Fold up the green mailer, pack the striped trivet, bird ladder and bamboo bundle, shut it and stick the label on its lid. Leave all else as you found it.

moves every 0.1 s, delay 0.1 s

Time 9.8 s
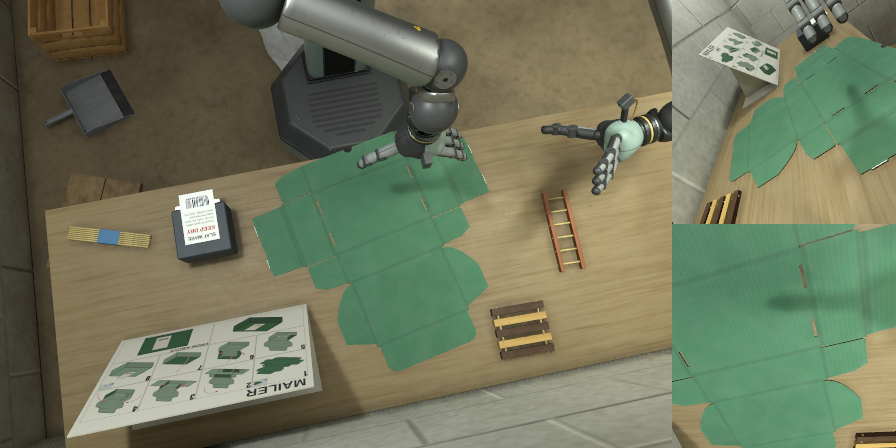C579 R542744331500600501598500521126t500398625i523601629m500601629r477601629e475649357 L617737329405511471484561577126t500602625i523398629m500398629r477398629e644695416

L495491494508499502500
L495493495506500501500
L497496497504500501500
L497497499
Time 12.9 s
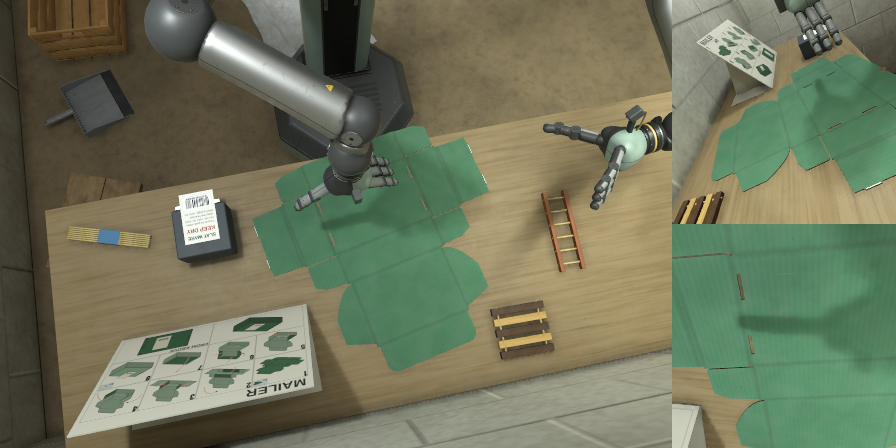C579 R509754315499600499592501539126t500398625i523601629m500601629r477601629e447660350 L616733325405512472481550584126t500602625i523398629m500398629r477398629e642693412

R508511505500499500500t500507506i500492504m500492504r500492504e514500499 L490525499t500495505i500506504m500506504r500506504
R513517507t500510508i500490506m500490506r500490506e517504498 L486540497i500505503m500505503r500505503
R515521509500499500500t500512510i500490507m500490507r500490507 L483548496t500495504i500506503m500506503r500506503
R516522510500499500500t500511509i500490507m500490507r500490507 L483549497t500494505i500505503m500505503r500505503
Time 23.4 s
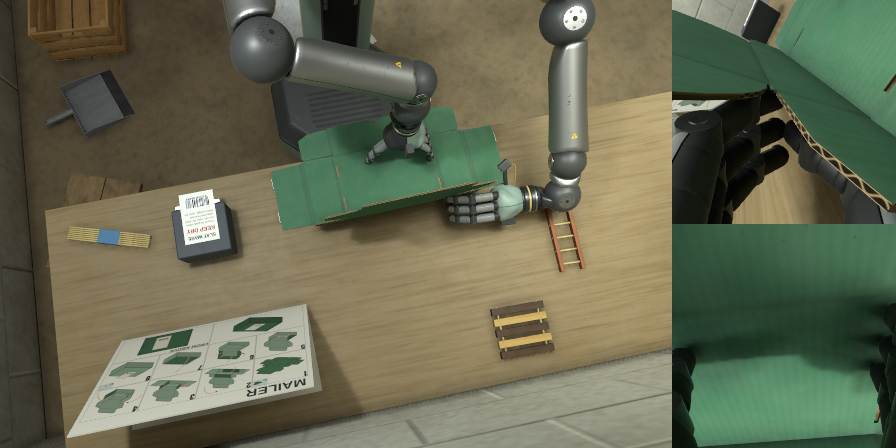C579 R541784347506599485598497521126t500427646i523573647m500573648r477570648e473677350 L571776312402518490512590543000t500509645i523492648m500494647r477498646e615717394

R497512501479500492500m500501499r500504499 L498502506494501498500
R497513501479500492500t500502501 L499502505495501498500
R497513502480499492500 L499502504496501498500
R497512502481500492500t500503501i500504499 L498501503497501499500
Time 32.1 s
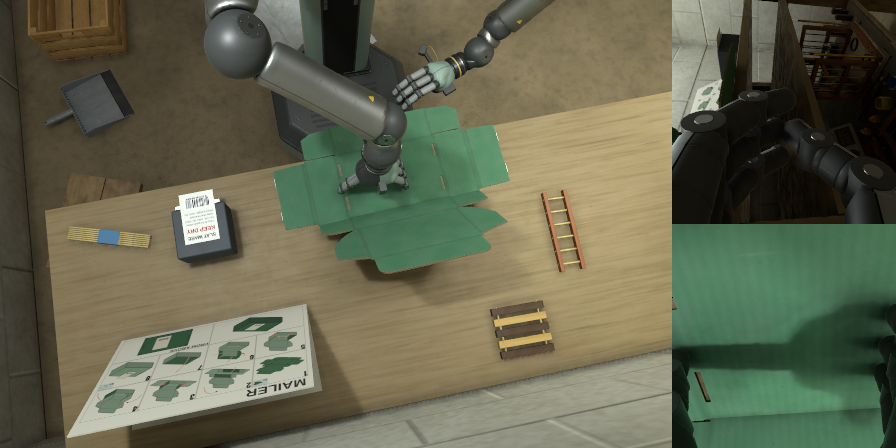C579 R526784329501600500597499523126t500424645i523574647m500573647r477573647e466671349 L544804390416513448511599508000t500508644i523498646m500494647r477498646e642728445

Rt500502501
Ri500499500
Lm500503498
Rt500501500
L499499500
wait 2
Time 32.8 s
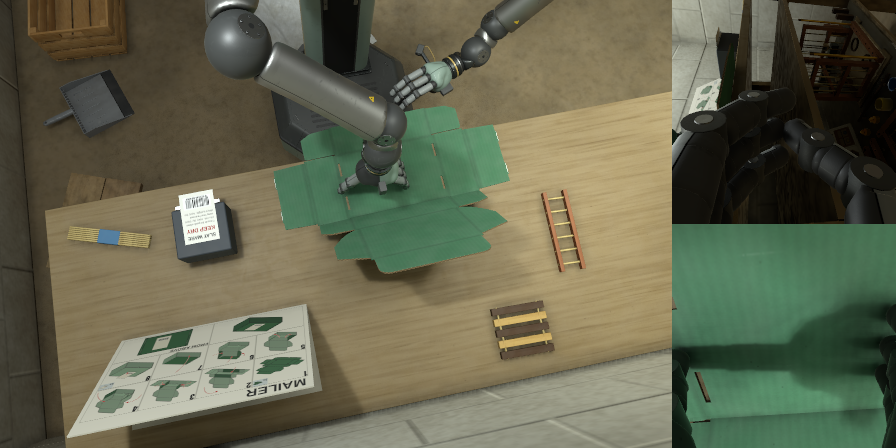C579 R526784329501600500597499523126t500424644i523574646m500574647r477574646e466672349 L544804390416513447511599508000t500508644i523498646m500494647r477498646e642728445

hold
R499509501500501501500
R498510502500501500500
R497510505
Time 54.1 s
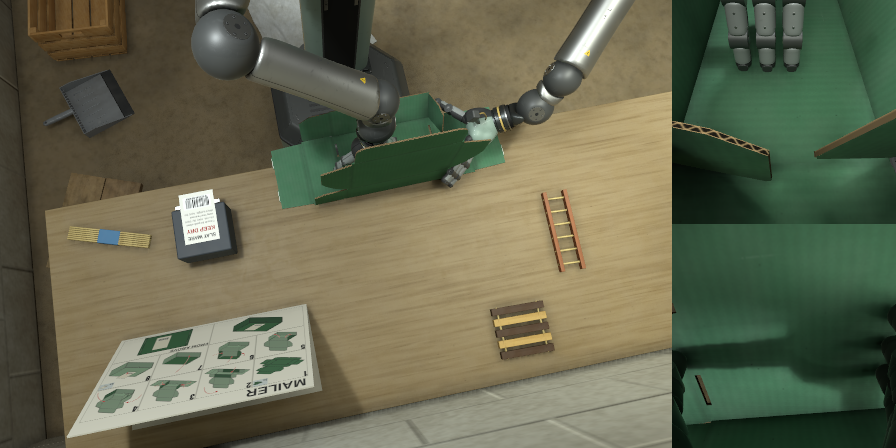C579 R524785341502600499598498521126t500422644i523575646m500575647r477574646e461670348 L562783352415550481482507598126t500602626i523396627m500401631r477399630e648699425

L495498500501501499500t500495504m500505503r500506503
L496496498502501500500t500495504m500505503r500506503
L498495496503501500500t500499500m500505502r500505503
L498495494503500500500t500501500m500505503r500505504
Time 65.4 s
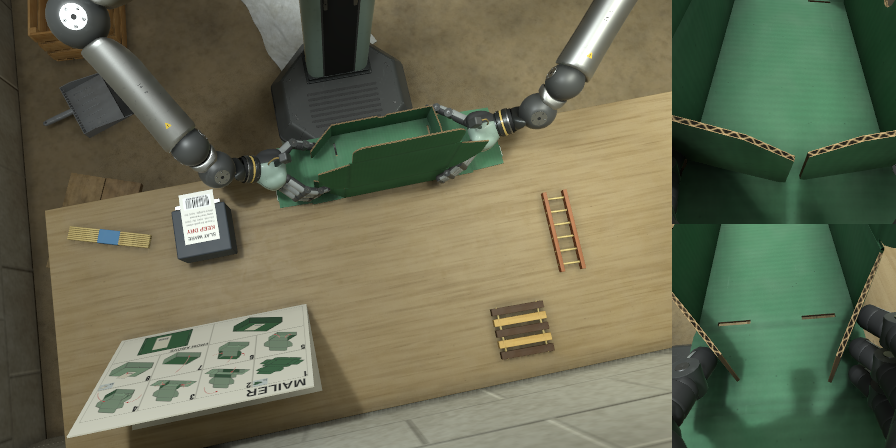C579 R491778334584551518521500402090t500445645i523555647m500552647r477554647e391694375 L562780349415550482480501598126t500594632i523417640m500419642r477423645e647699423

Rt500504500i500494500m500498500r500498500
Rm500498500r500498500
Rt500504500m500498500r500498500 Lm500499500r500526507
Rt500504500i500494501m500497500r500498500
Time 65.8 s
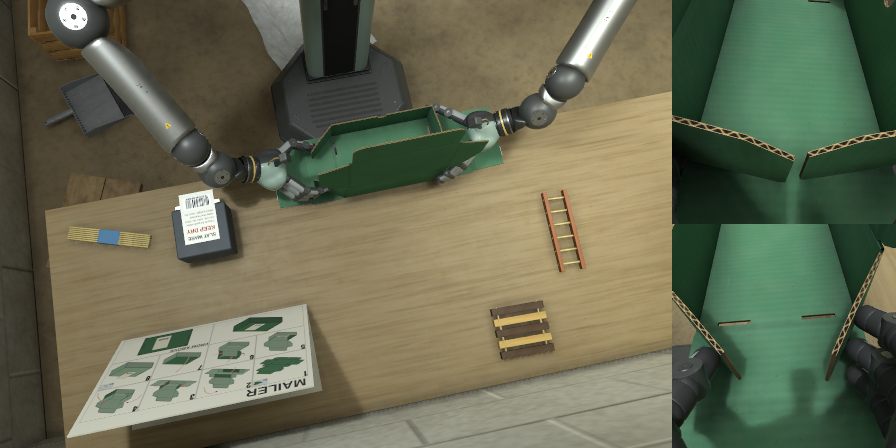C579 R491778334584551518521500402086t500446645i523553647m500550647r477552647e391694375 L562780349415550482480501598126t500594632i523417640m500419642r477423645e647699423

Rt500504500r500498500
Rt500504500r500498500 Lt500483510i500504502m500515506r500525507
Rt500504500i500494500m500498500r500498500
R501499501t500504500r500498500 Lm500512505
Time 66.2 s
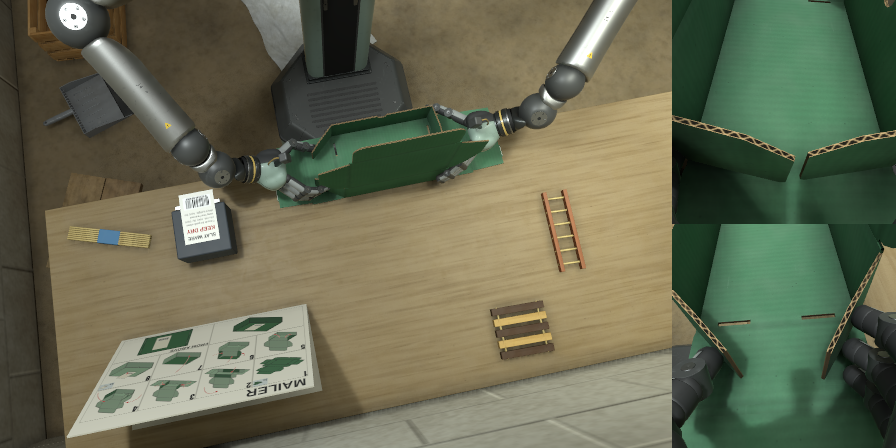C579 R491778334584551518521500402081t500448645i523552647m500548647r477550647e391694375 L562780349415550482480501598126t500595632i523417640m500422644r477424645e647699423

R507499502t500504500i500494500m500498500r500498500 Lm500509504r500524507
R514499504t500504500m500498500r500498500
R523499506t500504500i500495500m500497500r500497500 Li500502501r500523506
R528499506t500504500
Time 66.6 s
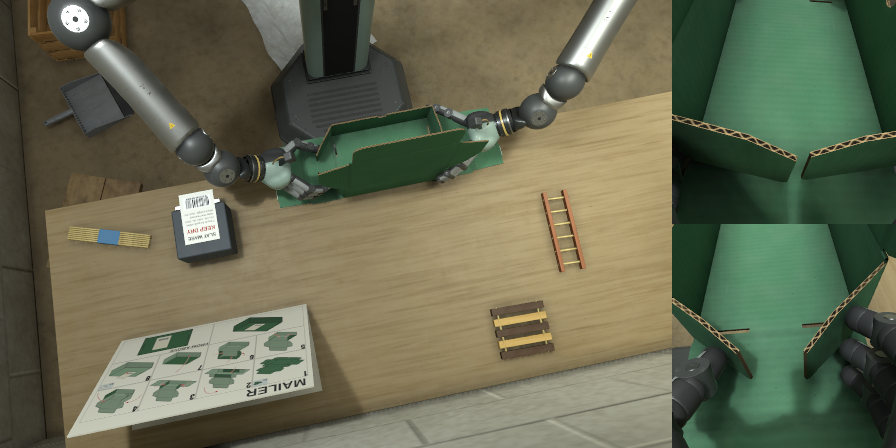C579 R496778335584551518521500402076t500452645i523547647m500545647r477547647e393695373 L562780349415550482480501598126t500595632i523418641m500422644r477424645e647698423

R528499507t500504500m500497500r500497500
R527499507t500505500i500497500m500497500r500496500
R527499506t500506500i500496500m500496500r500496500 Li500501501m500510504r500522507
R524499505t500508500i500495500m500496500r500494500e511503491
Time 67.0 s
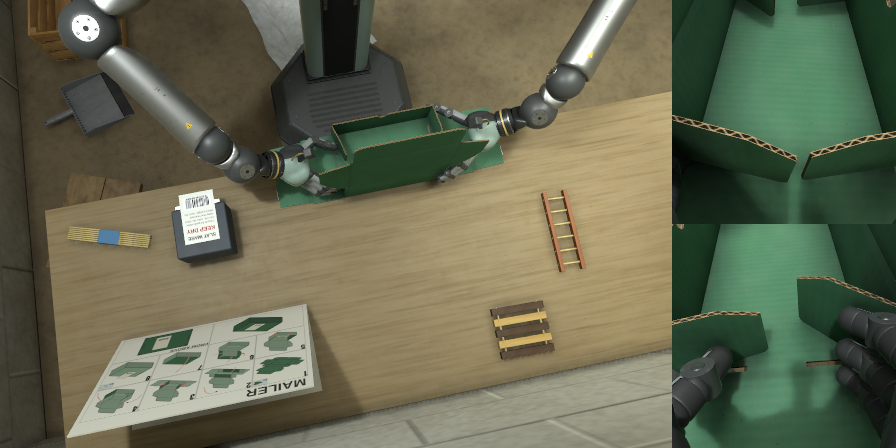C579 R506778338584551518521500402068t500457645i523542646m500542647r477543647e397698370 L563780349415550482480501598126t500595632i523418641m500422644r477424645e647698424

R518499505t500508500e509500492
R512499503t500507500i500498500m500497500
R506499501t500502500i500501500m500499500r500499500
Rt500497500i500503500m500501500r500501500 Lt500482510m500511504r500521506
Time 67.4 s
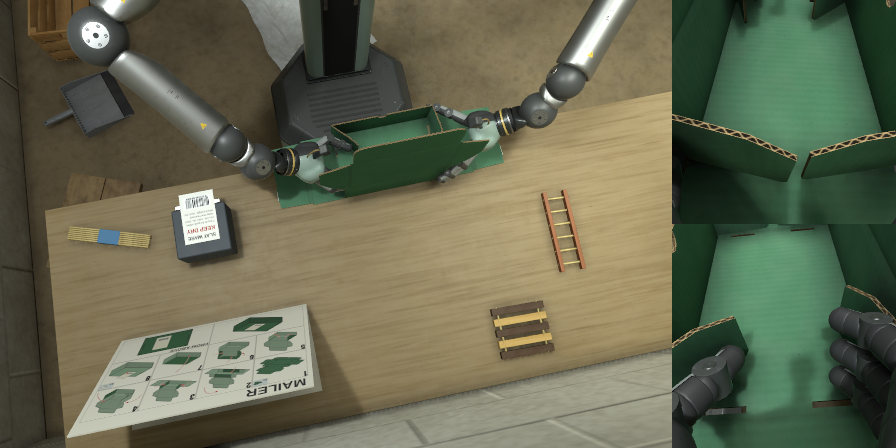C579 R512778339584551518521500402057t500465645i523538646m500539647r477539647e399698368 L563780349415550482479501598126t500595632i523417641m500422644r477424646e647699424

Rt500495500i500504500m500503500r500502500
Rt500494500r500503500
Rt500494500i500504500m500503500
Ri500504500 Li500501500m500512504
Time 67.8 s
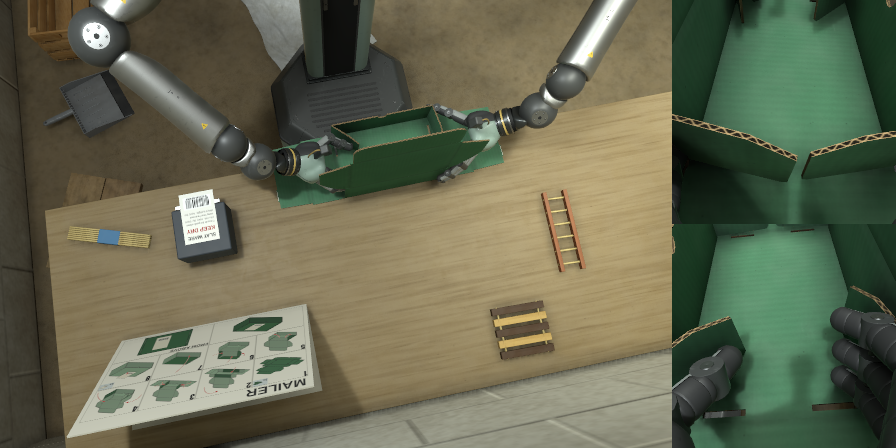C579 R512778339584551518521500402063t500460645i523539647m500542647r477542647e400698368 L563780349415550481479501598126t500595632i523417641m500423644r477424646e647699424

Rt500496500
R499500500t500496500m500501500r500501500
Ri500503500
Rr500501500
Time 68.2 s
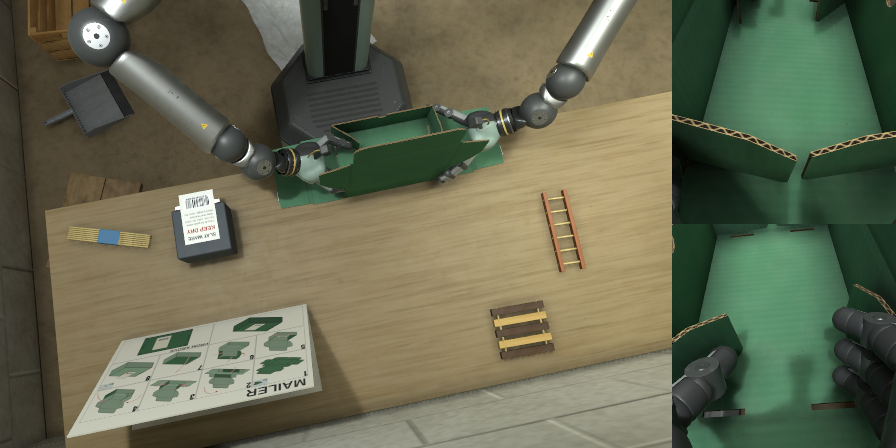C579 R512778339584551518521500402067t500458645i523540647m500543647r477542647e400698368 L563780349415550482479501598126t500595632i523417640m500423644r477424646e647699424

Ri500503500m500501500 Lm500513505r500520506
hold
R493499499t500498500i500503500m500501500r500501500
R483498497t500496500i500504500m500502500r500503500
R472496495t500495501i500505500m500503500r500504500
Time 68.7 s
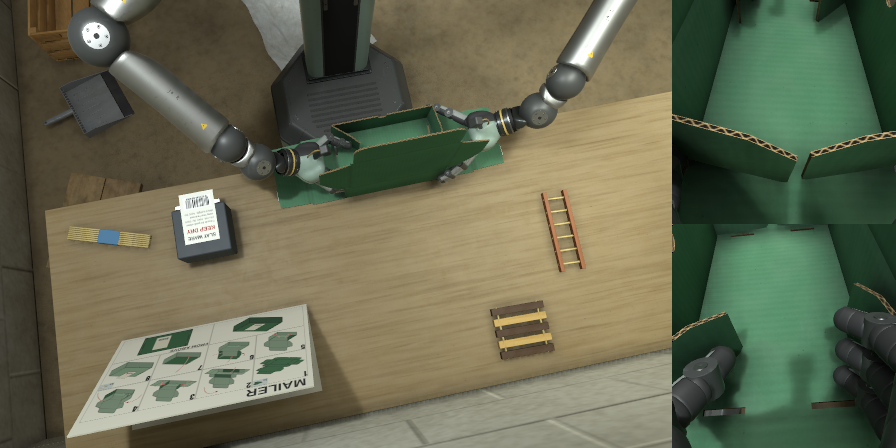C579 R510778338584551518521500402069t500457645i523541647m500543647r477543647e398697369 L563780349415550482479501598126t500595632i523417640m500423644r477424646e647699424

R464495494i500505500m500503500 Li500499500m500514505r500519505
R459494495500502501500t500496500i500505500
R456493499500506504500t500498500i500503500
R456490504500510507500i500501500m500501500e473483529 Li500502501r500517506
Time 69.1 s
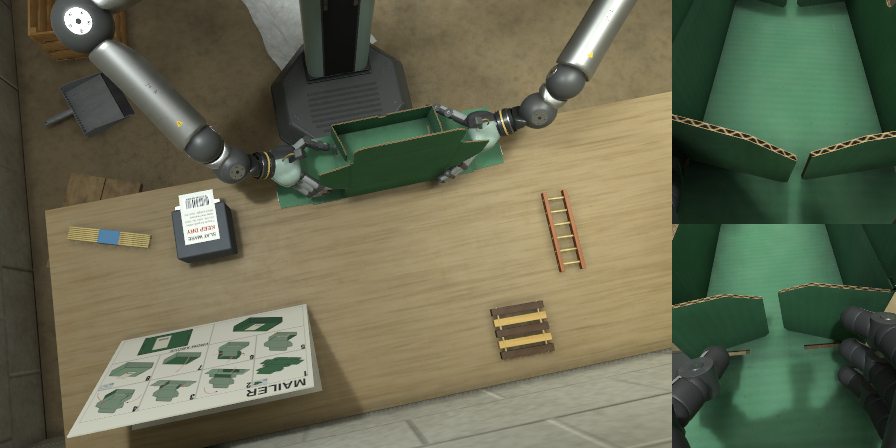C579 R494776335584552516519500402077t500452645i523547647m500546647r477546647e389694377 L563780349415550482479501598126t500595632i523416640m500423644r477424645e647699424

R456488509500514510500
R456488512499515511500
R457489514497514511500
R462493515493507509500 Li500502501r500516505
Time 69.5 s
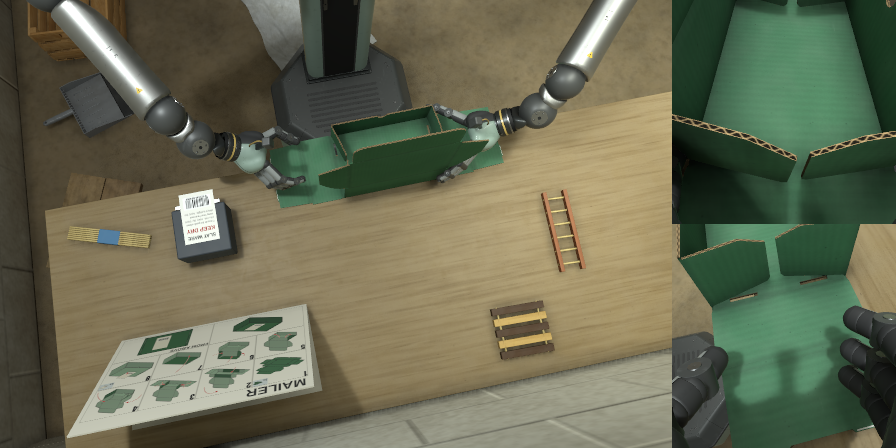C579 R475772339577564498498500400078t500451645i523547647m500547647r477546647e375687396 L562780349415550482480501598126t500595632i523417640m500423644r477424645e647698424

R470500516487496505500
R479506515483488502500
R487509513483484499500
R491510511483482498500 Lt500483510i500503501m500515505r500515505
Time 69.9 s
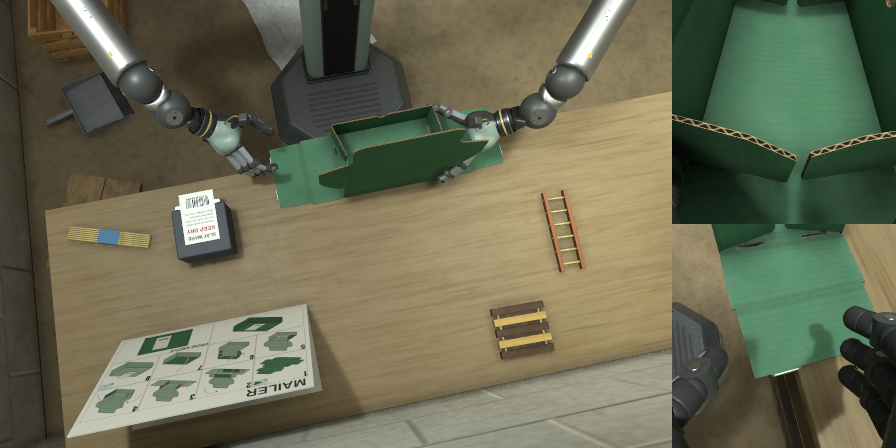C579 R463772345574567490505479402078t500451645i523547647m500547647r477547647e371686408 L562780349415550482480501598126t500595632i523417640m500423644r477424645e647698423

R493509510483482498500
R493509511484482498500
R493509512484482498500
R493509512483482498500
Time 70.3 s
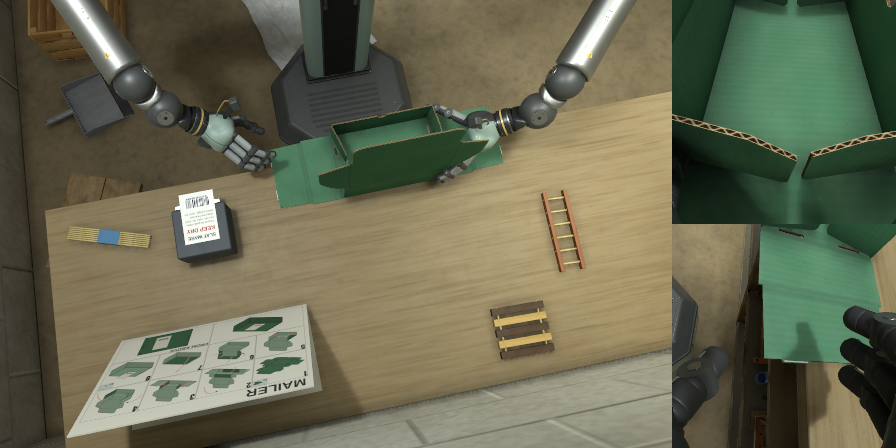C579 R459776349578562494529455416078t500451645i523547647m500547647r477547647e370687409 L562780349415550482480501598126t500595632i523419641m500423644r477424645e647698423

R492509511483482498500 Li500502501r500514504
R493509511484482498500
R493509511484482498500
R493509511484481498500 Lt500484510i500503502m500515506r500513505
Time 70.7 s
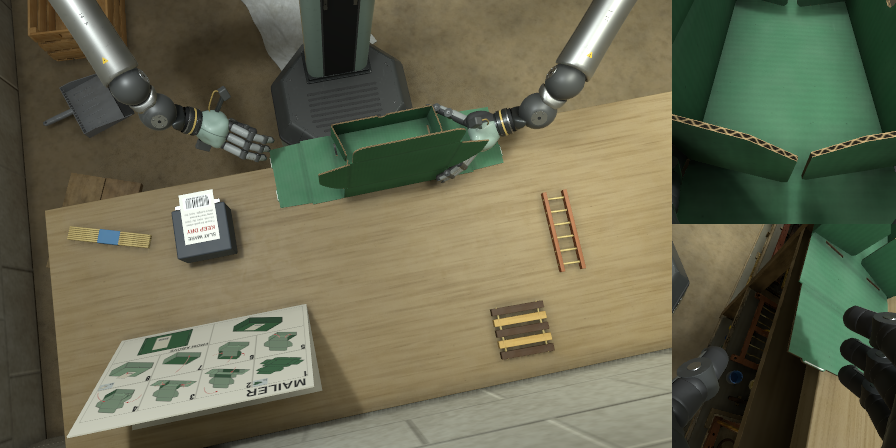C579 R456781354581558500547435440078t500451645i523547647m500547647r477547647e371687408 L562780349415550482480501598126t500596632i523419641m500423644r477424645e647698423

R493509511483481498500
R494509510483482497500
R493509511484482498500 Lt500484509i500504502m500516505r500512504
R493509511484482498500
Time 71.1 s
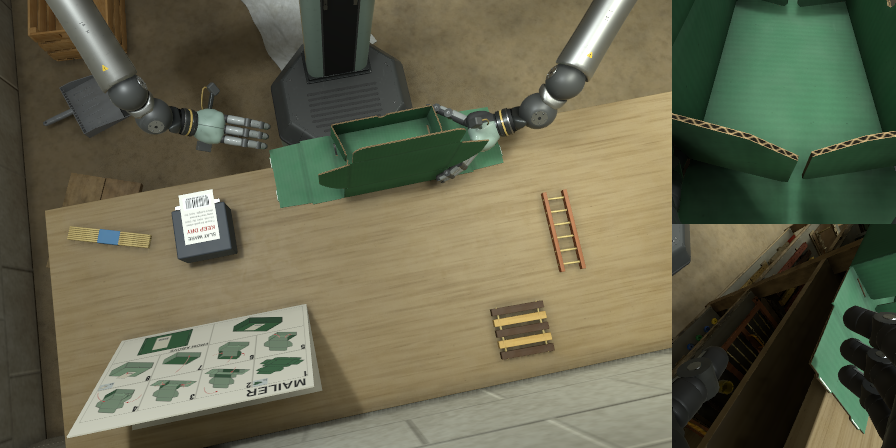C579 R453785358582556508556422473078t500451645i523547647m500547647r477547647e372689406 L562780349415550482479501598126t500596632i523419641m500423645r477424646e647698423

R494509511483482498500
R494508510485484498500 Lm500515505r500510503
R495506508489487499500
R497504505493492500500
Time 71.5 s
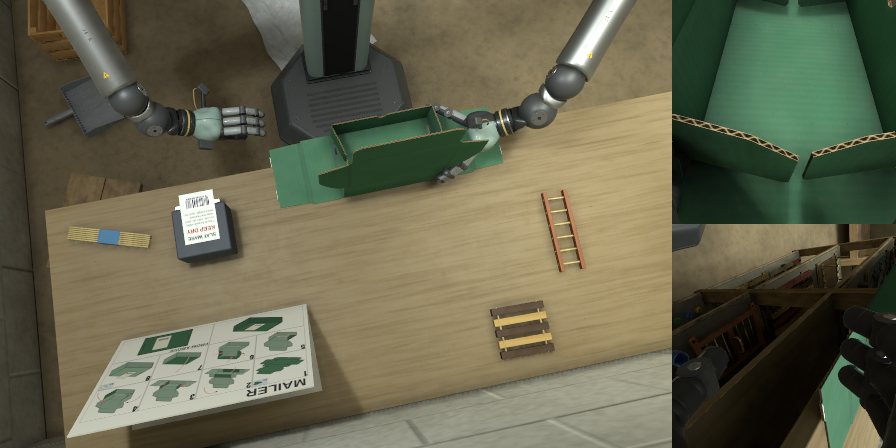C579 R450789362581556516556417506078t500451645i523547647m500547647r477547647e372690403 L562780349415550482479501598126t500596631i523419641m500424645r477424645e647698423

hold
Lt500484509i500505502
R500499501500500500500
Rt500501500
R503505501500502499500t500504500i500496500m500496500r500497500
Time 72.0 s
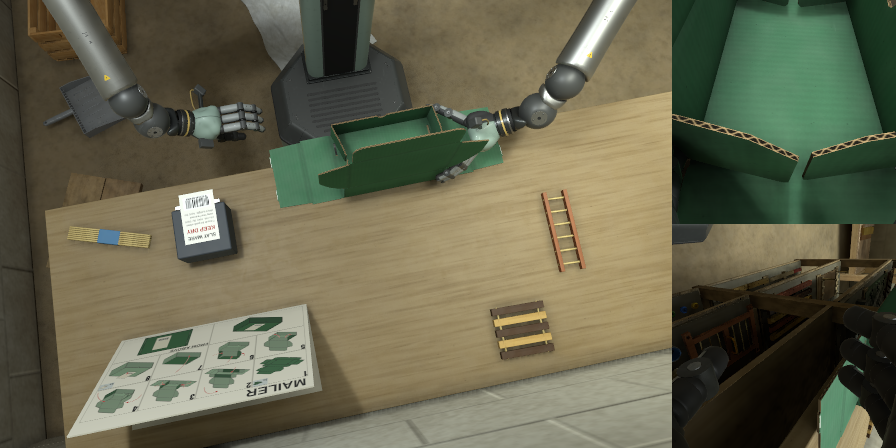C579 R450789363580557517556418512078t500451645i523547647m500547647r477547647e373690403 L562780349415550482479501598126t500596631i523420642m500424645r477424645e647699423

R508514502500505497500t500507500i500493500m500493500r500493500 Lm500516505r500509503
R514525503500508495500t500510500i500490500m500490500r500490500
R518534504500511494500t500510500i500489500m500489500r500489500
R519535501501512494500t500510500i500488500m500488500r500488500
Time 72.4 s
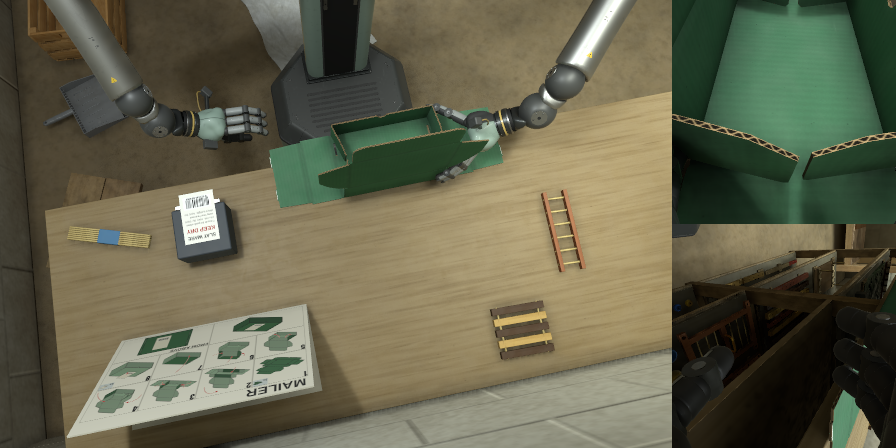C579 R455799364585551509551414506060t500460645i523538647m500537647r477538647e375695399 L562780349415550482479501598126t500596631i523420642m500424645r477424645e647699423

R519530495500511494500t500510500i500488500m500488500r500488500 Li500505503r500508503
R518519486500507496500t500507500i500495500m500495500r500495500
R515508478t500505500i500495500m500495500r500495500e512513483
R510495475499500501500t500501500i500499500m500499500r500499500e508501485
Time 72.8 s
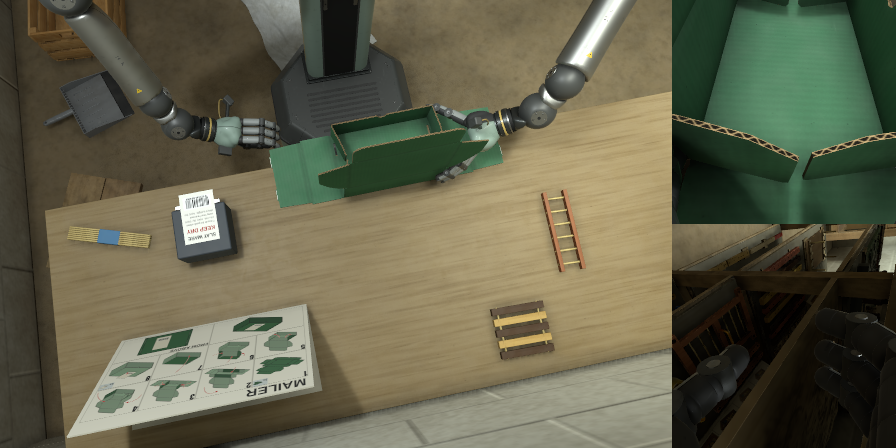C579 R462808360589546501546411500043t500468645i523529647m500528647r477528647e380704393 L562780349415550481479501598126t500596631i523420642m500424645r477424645e647699424

R506485480499498502500t500506498i500496499m500496499r500495499 Li500507503r500507503
R502476488500495502500t500503500i500499500m500499500r500499500 L499504504
R499469494500492502500t500504499i500498499m500498499r500498499
R497469496499488503500t500508498i500496499m500496499r500496499
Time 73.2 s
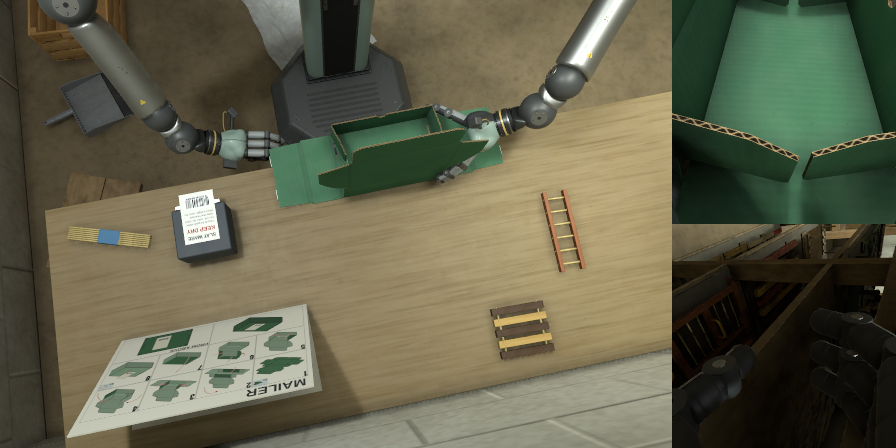C579 R464801352587548505548412503036t500472645i523526646m500526646r477525647e380698391 L562780349415550481479501598126t500596631i523420642m500424645r477424645e647699424

R498475496499483504500t500501500i500500501m500501500r500501500 Lt500485509r500506502
R498479494499480505500t500499501i500501501
R499481493499479506500m500502501r500504501
R502478492498480507500
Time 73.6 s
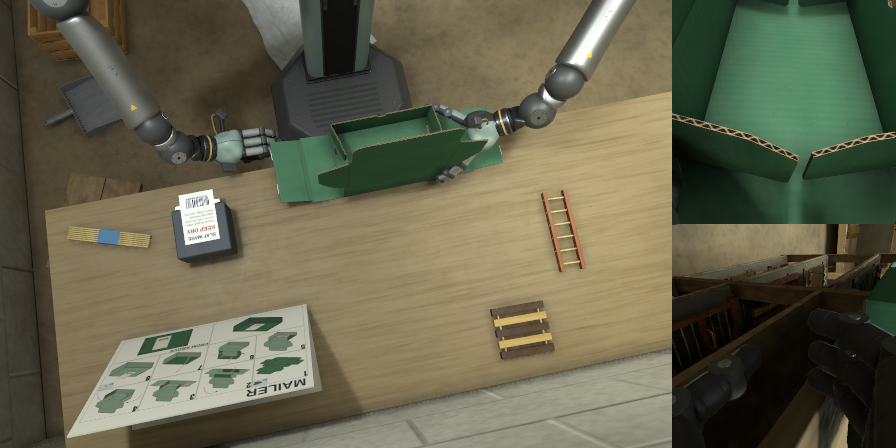C579 R463791350581554525551416517034t500474645i523525647m500525646r477524646e383692384 L562780349415550482479501598126t500596631i523420642m500424645r477424645e647699424

R505473492497483509500t500499500r500503500
R508469490496487510500r500503500
R512469487495491511500 Li500507503r500504502
R515472484494495512500
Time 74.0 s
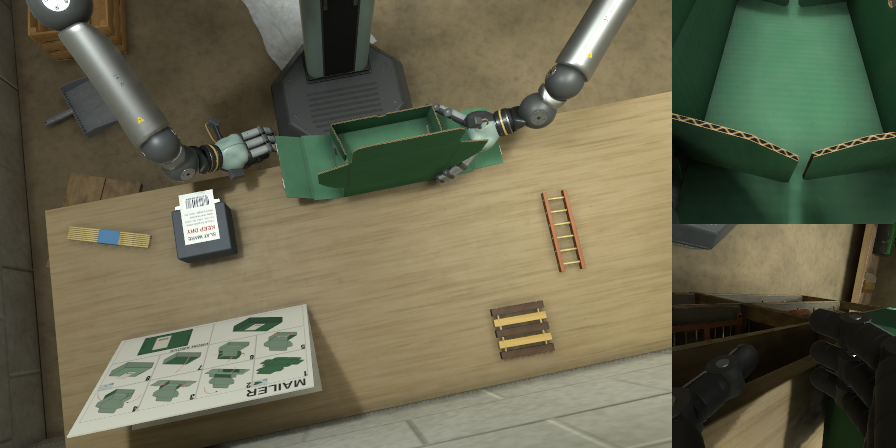C579 R465780346566565537556424533035t500473645i523526647m500526647r477526647e389683376 L562780349415550482479501598126t500596631i523420642m500424645r477424645e647699424

R517475483494498511500
R519476482494500510500
R520478481495503509500r500501500
R522480483496506509500
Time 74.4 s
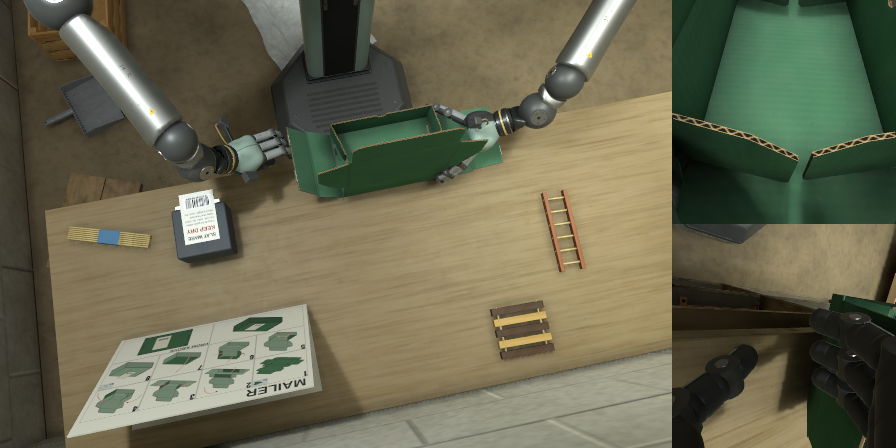C579 R472769338554578532566437541036t500473645i523526647m500526647r477527647e393677372 L562780349415550482479501598126t500596631i523421642m500424645r477424645e647699424

R523481484496508508500r500500501 Lr500503501
R525483490496511508500
R525485498496514508500
R526486503496515509500
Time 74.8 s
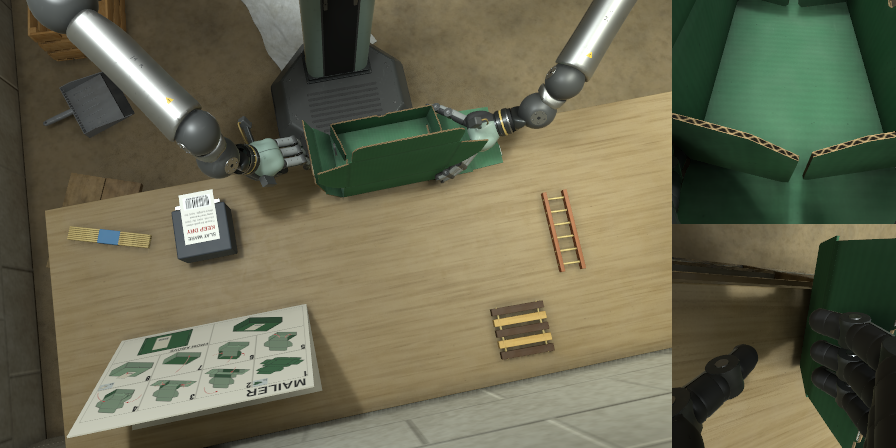C579 R483761333547587518581450531036t500473645i523526647m500526647r477522647e396673369 L562780349415550481479501598126t500596631i523420642m500424645r477424645e647699424

R528487506496515509500r500504500
R531491507497510509500r500506500 Li500510505r500502501
R534496508498504510500m500505500r500507500 Lt500473514i500501500m500509503r500513504
R531503507498501513500i500504500e544485472 Lt500473515m500510504r500514505
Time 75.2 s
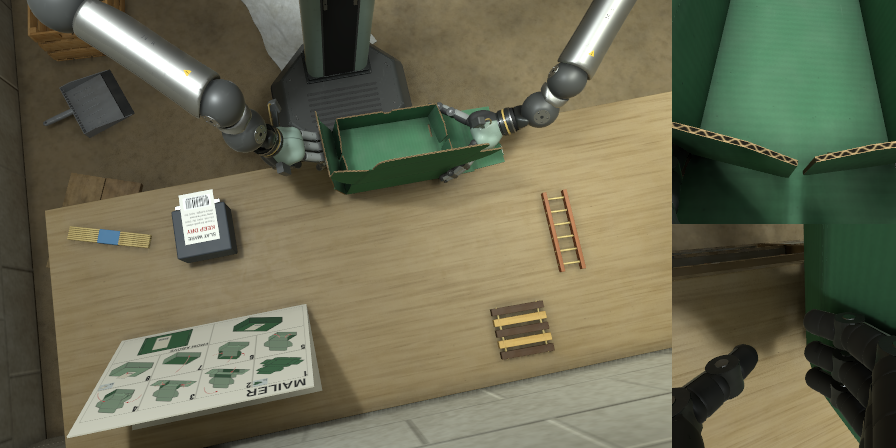C579 R492757334540591508589460520034t500473645i523524647m500524646r477524647e404670364 L562780350415549481479501598126t500597630i523421642m500425645r477424645e647699424

R524505505497500514500m500501500
R519510505497500511500i500501500 Li500501500m500512505r500515505
R515514504499500506500
R509515503 Li500502501m500515505r500517505
